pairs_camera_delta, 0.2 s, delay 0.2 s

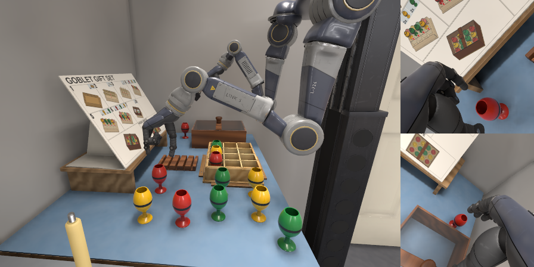R 50 -197 982, 1 95 31, -100 -2 9, 96, tips 15 -12 123, 21 106 124, 4 106 125, -13 107 122, -28 104 102. L -123 54 594, -2 98 18, 97 6 -24, 40, tips 15 -9 125, 15 -85 125, 7 -44 74, -10 -41 66, -22 -39 59. Base. Camera 364, -1 -95 -30

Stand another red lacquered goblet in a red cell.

R: position x=+1 y=+0 z=+0 | L: position x=-5 y=+23 z=+4 rotation rx=-0.1 ry=-1.0 rz=+0.0 thumb thumb_x=+0 thumb_y=+1 thumb_z=+0 index index_x=+0 index_y=-1 index_z=+0 middle middle_x=+0 middle_y=+0 middle_z=+0 ring ring_x=+0 ring_y=+0 ring_z=+0 little little_x=+0 little_y=+0 little_z=+0 | base forward=+0 left=+0 turn_left=+0.0
